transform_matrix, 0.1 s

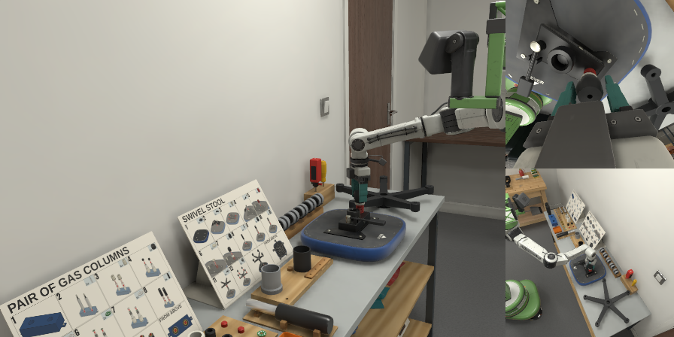R 853 -317 156, 0 0 -100, 67 -74 0, 56. Base. Camera 291 1295 729, 52 -81 -25, -85 -53 -6
matrix: 0.740 0.673 0.001 0.853 0.673 -0.740 -0.002 -0.317 0.000 0.002 -1.000 0.156; gripper: 0.056
base: 0.000 0.000 0.000

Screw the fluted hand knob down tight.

matrix: 0.345 0.939 0.002 0.853 0.939 -0.345 -0.001 -0.317 0.000 0.002 -1.000 0.156
